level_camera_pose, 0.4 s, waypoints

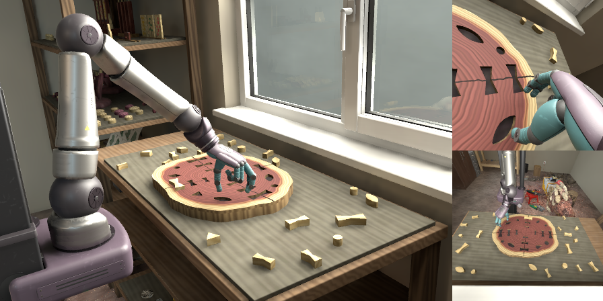R -11 496 1165, -1 100 -4, 99 0 -12, 65, tips 15 7 125, 23 87 125, 6 87 125, -10 40 66, -21 39 59. Base. Camera 582, -2 31 95, 100 6 0
R497624541499600496599500488065t500500500i500500500m500500500r500500500l500500500 B500500500

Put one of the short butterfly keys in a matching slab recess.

R526624507499600498581500442065r500500499l501500499
